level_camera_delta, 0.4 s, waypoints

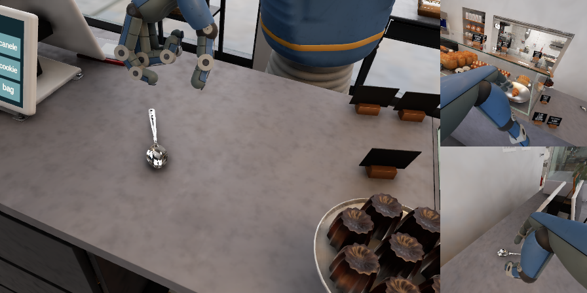R -68 359 532, 13 83 -54, -99 14 -3, 36, tips 28 29 193, 30 112 179, 11 70 120, -18 65 107. L 693 241 721, -70 68 -22, -22 9 97, 154, tips 26 17 196, 37 -167 199, 7 -168 200, -22 -169 194. Camera 1462, 3 70 72, 100 -5 0

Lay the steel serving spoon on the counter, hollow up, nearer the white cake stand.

R484522498514499508491t500505495i500499499m500500499r499500500 L500500500500500500500
